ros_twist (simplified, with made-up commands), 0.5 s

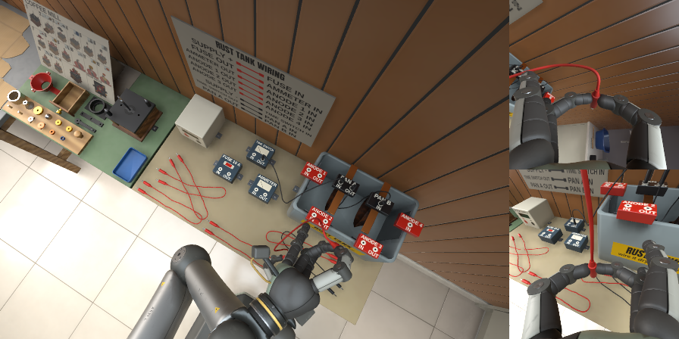R 525 80 983, 82 36 -45, 41 -91 3, 5, tips 0 -14 128, 23 78 145, 0 9 130, -23 78 145. L 568 44 1432, 93 -34 -16, 0 -43 90, 6, tips 0 14 128, 23 -88 141, 0 -10 132, -23 -78 145. Base. Camera 487 158 1969, 23 14 -96, 51 -86 -1

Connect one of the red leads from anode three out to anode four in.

right_twist: {linear: {x: -0.009, y: 0.001, z: 0.019}, angular: {x: 0.00, y: 0.00, z: 0.06}}
right_gripper: {position: 0.000}
right_thumb: {thumb_x: 0.000, thumb_y: 0.000, thumb_z: 0.000}
right_index: {index_x: 0.000, index_y: 0.000, index_z: 0.000}
right_middle: {middle_x: 0.000, middle_y: 0.000, middle_z: 0.000}
right_ring: {ring_x: 0.000, ring_y: 0.000, ring_z: 0.000}
left_twist: {linear: {x: 0.000, y: 0.002, z: 0.007}, angular: {x: 0.06, y: -0.01, z: -0.02}}
left_gripper: {position: 0.000}
left_thumb: {thumb_x: 0.000, thumb_y: 0.000, thumb_z: 0.000}
left_index: {index_x: 0.000, index_y: 0.000, index_z: 0.000}
left_middle: {middle_x: 0.000, middle_y: 0.000, middle_z: 0.000}
left_ring: {ring_x: 0.000, ring_y: 0.000, ring_z: 0.000}
cmd_vel: {linear: {x: 0.000, y: 0.000}, angular: {z: 0.000}}
